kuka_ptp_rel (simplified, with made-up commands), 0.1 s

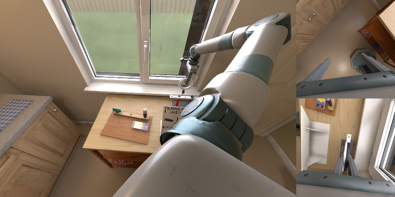R joints 27 106 -63 84 111 -58 -58, 299 -805 1123, 0 1 -100, 56 -83 0, 17. L joints 40 58 -52 124 67 -97 55, 463 331 1058, 0 0 -100, 0 -100 0, 128. Torso joints 947. Base. Head -51 47. Camera 104 -64 1672, 43 -53 -73, -78 -63 0

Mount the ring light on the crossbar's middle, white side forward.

R: PTP_REL {A1 0.09, A2 -0.75, A3 -1.31, A4 -1.57, A5 0.80, A6 0.78, A7 -1.59}
R: GRIP(0.3)
L: PTP_REL {A1 0.00, A2 -0.01, A3 0.00, A4 -0.05, A5 0.00, A6 0.02, A7 -0.04}
